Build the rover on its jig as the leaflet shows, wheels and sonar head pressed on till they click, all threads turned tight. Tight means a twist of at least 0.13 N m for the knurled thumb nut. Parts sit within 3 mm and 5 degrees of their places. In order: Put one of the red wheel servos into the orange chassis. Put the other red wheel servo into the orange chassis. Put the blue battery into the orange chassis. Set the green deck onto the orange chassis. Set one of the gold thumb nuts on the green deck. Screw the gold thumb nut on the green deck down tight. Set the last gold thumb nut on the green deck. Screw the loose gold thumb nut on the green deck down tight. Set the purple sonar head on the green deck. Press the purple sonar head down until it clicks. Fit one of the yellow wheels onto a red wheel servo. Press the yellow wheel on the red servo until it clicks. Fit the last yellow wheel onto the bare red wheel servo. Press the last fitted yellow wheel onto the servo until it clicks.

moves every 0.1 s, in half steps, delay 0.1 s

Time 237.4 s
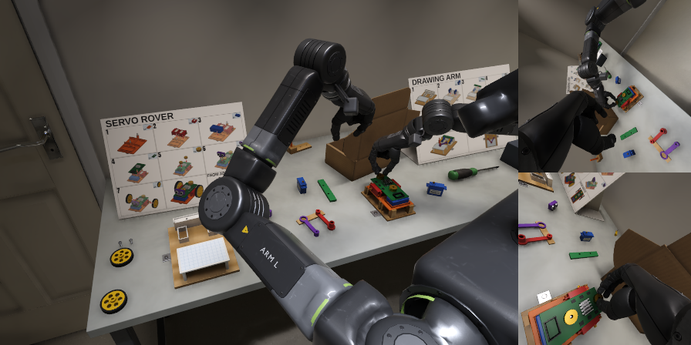C534 R587641456500600499414501551007t515536624i523558625m506558625r490540566l478539560e680588413 L546588419492595529404500472022t515479624i516428625m506456574r490460566l478461559e484590360

R499496502502414501500
R500498500500412500500e468496526
R498498499500406500500
R498496499500396500500
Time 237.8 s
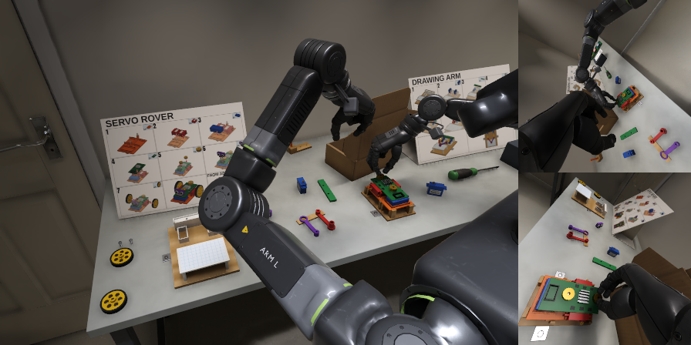C534 R587641456501600500400501492007t515536624i523558625m506558625r490540566l478539560e674587418 L546588419492595529404500472022t515479624i516428625m506456574r490460566l478461559e484590360

R498502496499402502500e432502544
R498516496500442503500
R500522497502496501500
R502516497501554498500
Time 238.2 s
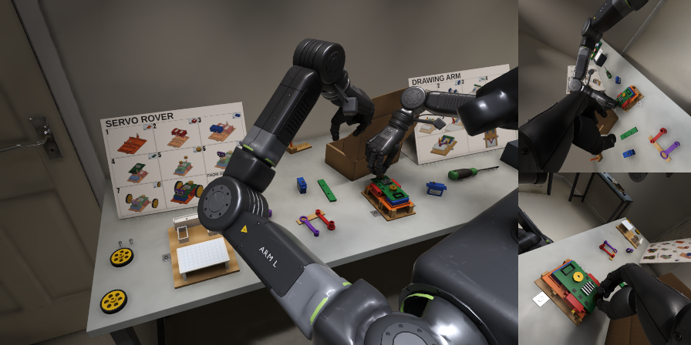C534 R587643456499600500412499453006t515536624i523558625m506557624r490540566l478539560e666588423 L546588419492595529404500472022t515479624i516428625m506456574r490460566l478461559e484590360

R505512496500592497500
R504512498498600499500m500501502
R504512498500594500500t502499501e545496467
R504514498501588498500e532492474
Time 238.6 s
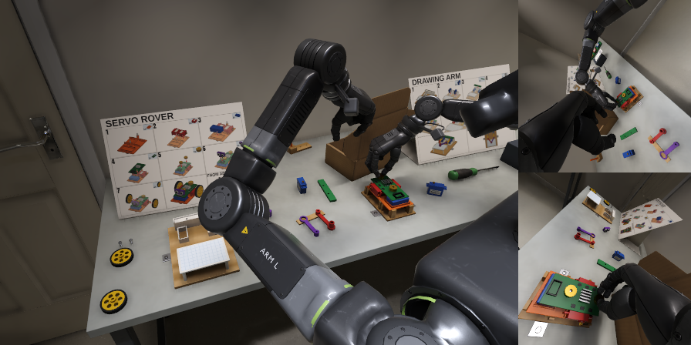C534 R587642456500600500401500513006t514536624i523558625m507557624r490540566l478539560e677587416 L546588419492595529404500472022t515479624i516428625m506456574r490460566l478461559e484590360

R504514498500584497500m499501503
R504514495498582499500t503499501m499502503
R504514495498582499500
R505514496498586499500t503499500
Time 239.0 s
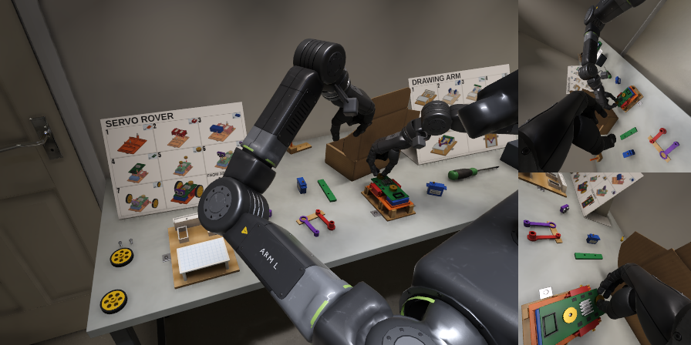C534 R586642456500600500423500564007t514536625i523558625m506558625r490540566l478539560e679586414 L546588419492595529404500472022t515479624i516428625m506456574r490460566l478461559e484590360

R504514498500590500500t503499500
R500512497500598500500e449482537
R498512496500606500500t502497501e428474546
R496512495501614498500t503496501m501498499
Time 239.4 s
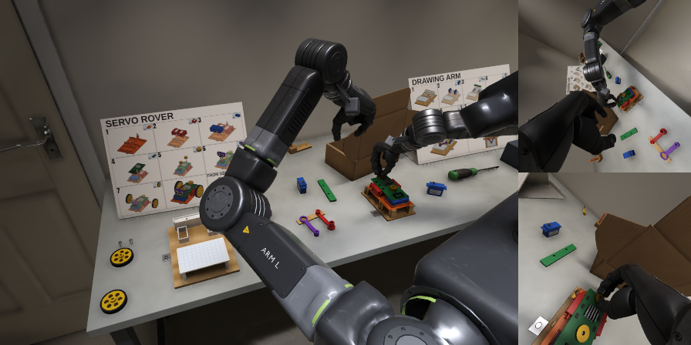C534 R587643456500600499480501598006t513538624i523558625m506560627r490540566l478539560e670583420 L547588419492595529404500472022t515479624i516428625m506456574r490460566l478461559e484590360

R495510496501620498500
R495510496501620498500t506495502i501501501m501497499e388492548
R495510496500620500500t507494502m500497498e391492538
R494510495503590500500e419494524
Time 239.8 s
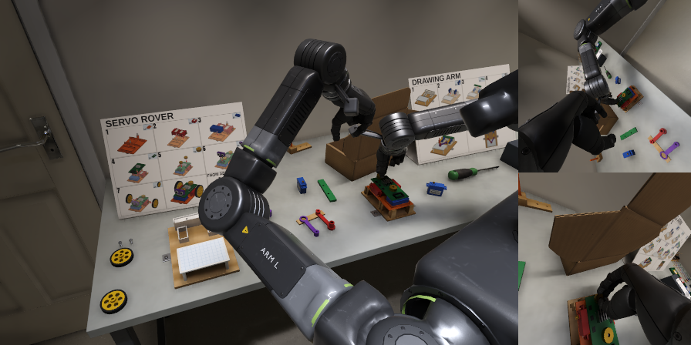C534 R587643456500600499559501581005t512539623i524557626m507560627r490540566l478539560e649580429 L546588419492595529404500472022t515479624i516428625m506456574r490460566l478461559e484590360

R495510496503546500500t509492503i500501500m499496498e457494510
Re485500504
Rt510491503m499495498
Rt509491503m500496498
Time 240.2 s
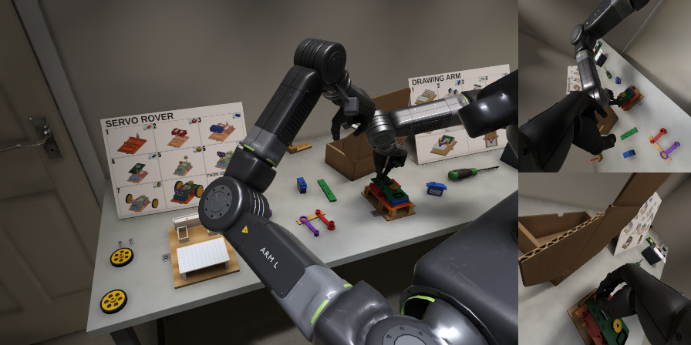C534 R587643456500600500574500568005t514539624i524558626m506559626r490540566l478539560e644579430 L547588419492595529404500472022t515479624i516428625m506456574r490460566l478461559e484590360

R494508498t509490503m500496498
R494494498e494484498
R494484498500490500500t508489502e502470494
R494484498502450501500e536476485
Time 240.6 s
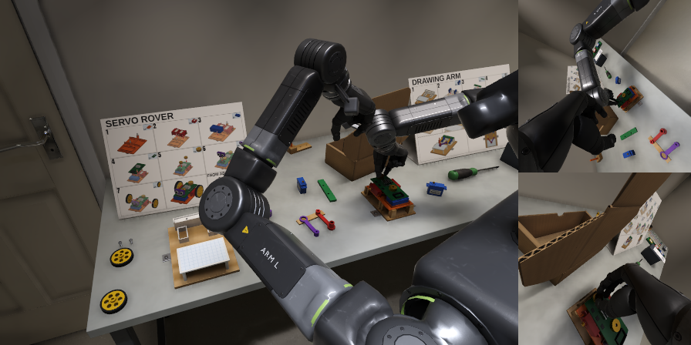C534 R587642456501600499572500569012t521531626i524558626m506557625r490540566l478539560e644576429 L546588419492595529404500472022t515479624i516428625m506456574r490460566l478461559e484590360

R498490496502408501500t497502499m500498499e581498476
R505494494502384501500t494506499m500502501e609520465
R504494495500382500500t494507499e615528457
R502496497499384502500t496504499m500502501
